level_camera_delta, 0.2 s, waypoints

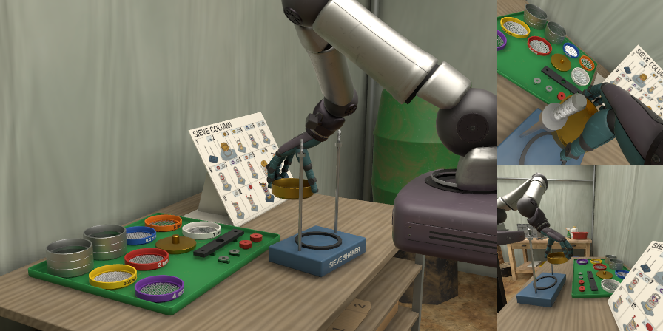R 102 373 1394, 1 100 -2, -88 2 48, 96, tips 15 -11 123, 22 99 125, 4 100 125, -13 96 121, -28 91 109. Base. Camera 551, 0 23 97, 100 0 0

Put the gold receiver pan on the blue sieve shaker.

R546541483501517499485t500552501i499469500m501482499r501493501l500500500 B500500500
